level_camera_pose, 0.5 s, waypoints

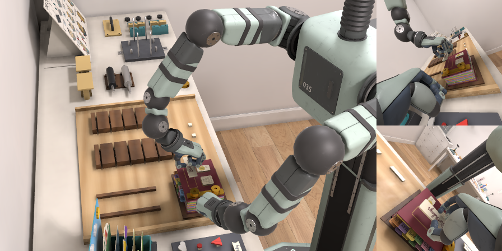R 11 986 1103, 0 100 1, 98 0 21, 10, tips 14 23 91, 14 55 92, 6 37 55, -8 35 49. L 68 987 927, 4 92 38, 69 25 -68, 0, tips 18 -37 68, 14 -40 105, 5 -36 63, -8 -34 56. Base. Camera 1087, 0 60 80, 100 -1 0
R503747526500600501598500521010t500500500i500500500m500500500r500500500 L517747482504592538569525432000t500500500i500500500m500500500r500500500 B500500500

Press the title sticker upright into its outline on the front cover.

R502750525500600500598500521000t500503499i501495498 Lt501500500i500499500r500500499
